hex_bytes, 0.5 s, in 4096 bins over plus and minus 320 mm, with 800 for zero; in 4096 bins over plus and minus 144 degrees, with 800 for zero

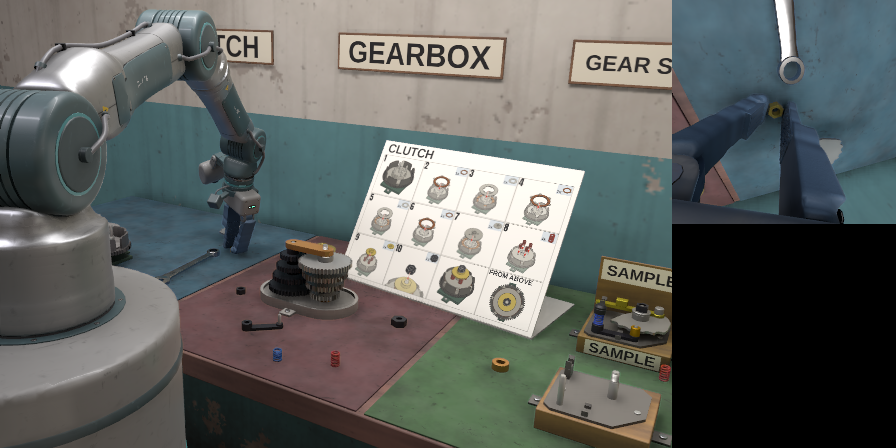R -226 481 1408, -15 97 20, -62 -25 75, 21. Base. Camera 497, 1 29 96, 100 -2 0

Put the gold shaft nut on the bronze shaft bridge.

8007FD8147FE803801C39800800800
